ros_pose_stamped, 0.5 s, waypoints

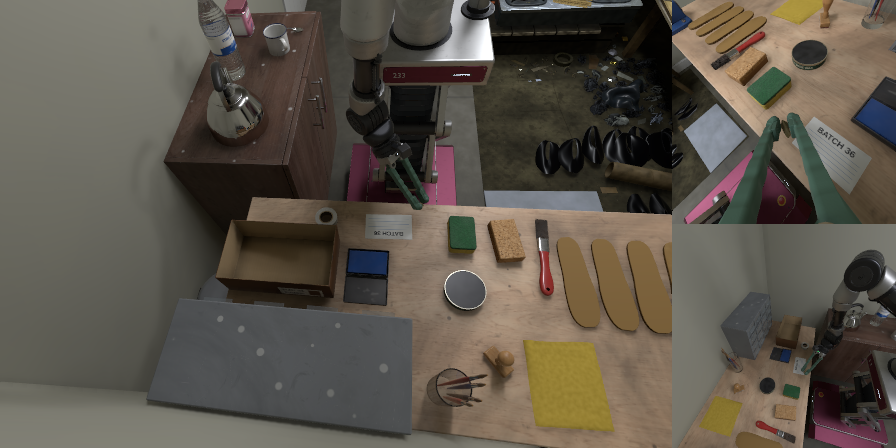R 482 14 86, 41 53 -74, 80 -60 2, 11. Camera 967 -72 860, -46 -14 -88, -11 99 -10
pose: {position: {x: 0.4820, y: 0.0144, z: 0.0861}, orientation: {x: -0.833, y: -0.421, z: -0.323, w: 0.154}}
gripper: {position: 0.0106}

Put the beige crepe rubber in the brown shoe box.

pose: {position: {x: 0.5894, y: -0.1475, z: 0.1427}, orientation: {x: -0.924, y: -0.188, z: -0.329, w: 0.057}}
gripper: {position: 0.0000}
